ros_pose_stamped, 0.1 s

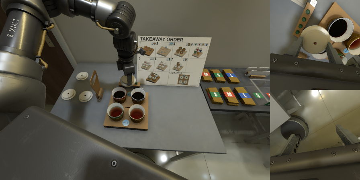R 338 -506 1060, 0 0 -100, 0 -100 0, 110. L 478 222 952, 0 1 -100, -77 -64 -1, 64. Base. Head 23 53. Camera 119 29 1379, 56 24 -79, 39 -92 0
right_pose: {position: {x: 0.3384, y: -0.5058, z: 1.0600}, orientation: {x: -1.000, y: 0.000, z: 0.000, w: 0.000}}
right_gripper: {position: 0.1100}
left_pose: {position: {x: 0.4783, y: 0.2223, z: 0.9517}, orientation: {x: -0.906, y: 0.423, z: 0.000, w: 0.003}}
left_gripper: {position: 0.0635}
base: {forward: 0.0000, left: 0.0000, turn_left: 0.000}
head: {pan: 0.399, tilt: 0.919}

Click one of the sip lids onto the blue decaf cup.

right_pose: {position: {x: 0.3386, y: -0.5055, z: 1.0600}, orientation: {x: -1.000, y: 0.000, z: 0.000, w: 0.000}}
left_pose: {position: {x: 0.4572, y: 0.1772, z: 0.9542}, orientation: {x: -0.906, y: 0.423, z: 0.001, w: 0.000}}
left_gripper: {position: 0.0603}
base: {forward: 0.0002, left: 0.0000, turn_left: 0.000}
